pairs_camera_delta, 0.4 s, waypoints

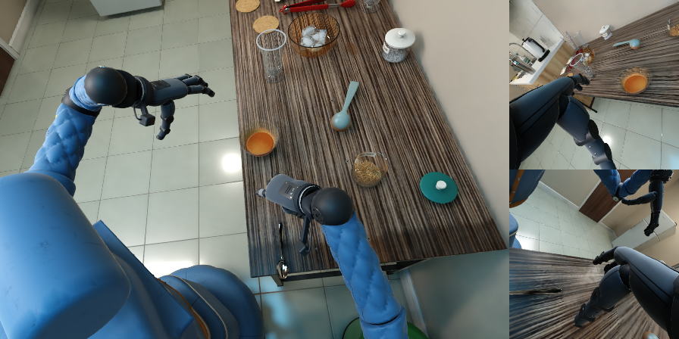R 66 80 715, 12 28 95, -81 -52 26, 71, tips 17 -13 122, 29 105 124, 6 44 75, -13 40 66. L -173 -136 729, 13 44 89, -63 73 -27, 96, tips 17 37 106, 32 -130 107, 6 -131 107, -21 -131 104. Camera 741, -13 -44 -89

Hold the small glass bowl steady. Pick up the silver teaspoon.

R: position x=-10 y=+47 z=-37 rotation rx=-11.6 ry=-5.4 rz=-14.6 grip=-1 thumb thumb_x=+0 thumb_y=+0 thumb_z=+0 index index_x=+0 index_y=+0 index_z=+0 middle middle_x=+0 middle_y=+0 middle_z=-1 ring ring_x=+0 ring_y=+0 ring_z=+0 | L: position x=+0 y=+0 z=+0 thumb thumb_x=+0 thumb_y=+0 thumb_z=+0 index index_x=+0 index_y=+1 index_z=-1 middle middle_x=+0 middle_y=+0 middle_z=+0 ring ring_x=+0 ring_y=+0 ring_z=+0
